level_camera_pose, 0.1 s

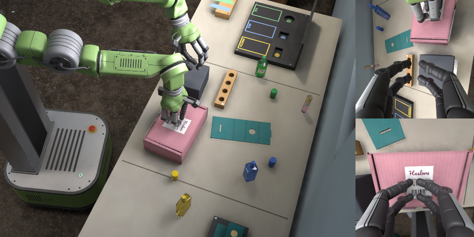R -6 1216 807, 4 100 -2, -44 0 -90, 5, tips 18 -11 146, 18 11 146, -18 11 146, -18 -11 146. L 63 1126 966, 34 87 -37, -84 46 30, 14, tips 19 16 146, 18 -15 147, -18 -15 147, -18 14 147. Base. Camera 2094, 0 83 55, 100 0 0
R498804452504600498456500410005t500500500i500500500m500500500r500500500 L516781491534587463416546530014t500500500i500500500m500500500r500500500 B500500500

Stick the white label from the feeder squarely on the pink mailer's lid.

R498804451503600498456500410006m500501500 L516782491534587463416545530015
